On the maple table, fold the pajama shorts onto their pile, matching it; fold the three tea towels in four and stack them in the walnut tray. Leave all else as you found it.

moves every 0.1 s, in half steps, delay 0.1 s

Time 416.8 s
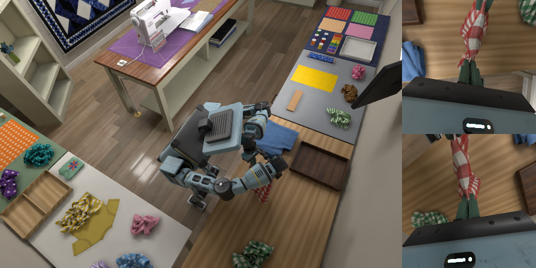C555 R578820388496599512576496565003e509787358 L559820410526593475424504435004e578788490

R512482484501528492500 L535482501501526492500e504498526
R512484484501528492500 L536484500501526492500
R510486484503530491500 L536486500501528492500
R510488486502530489500 L536488498500528490500
R510488484502530489500 L538488498500528490500
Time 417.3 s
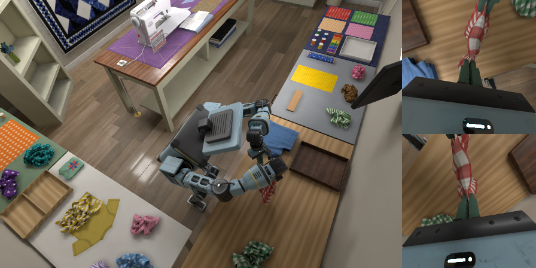C555 R581816384507599513590489543003e506785355 L569816410526592470411510455004e579788496

R508490485503530491500 L536490496502528489500
R508492485503530491500 L536492494502528489500
R510494486503528491500 L535496492502526489500
R510496486502528489500 L533496491502524489500
R508498487502528489500 L533498489502524489500
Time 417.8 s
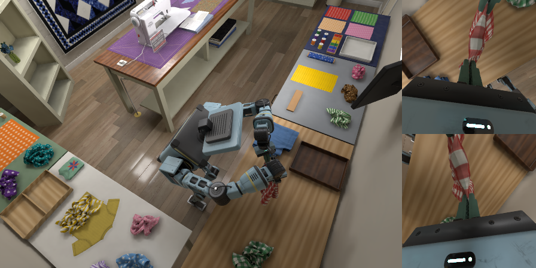C555 R584813379520597511597479514003e502784350 L580813408526590464404520481004e581791499

R508498487502528489500 L534500484504526487500
R510500488504530489500 L538500482504528487500
R510500488504532487500 L540500482504528487500
R510500486504532485500 L540500482504528485500
R508498487506532485500 L539500480505528483500e498498488
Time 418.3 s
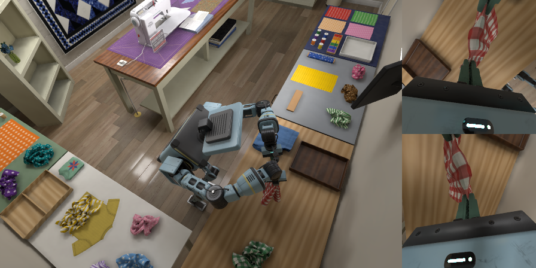C555 R586813376533594506594468486003e498783345 L590813404526588461405531506004e581794497

R508500489506530485500 L539500480506528485500e498498488
R508500489506528485500 L539498480506526485500e498500486
R508500489506526485500 L538500482504524487500
R509500491506524487500 L534500484504522487500
R507500493506520487500 L528500487504520489500
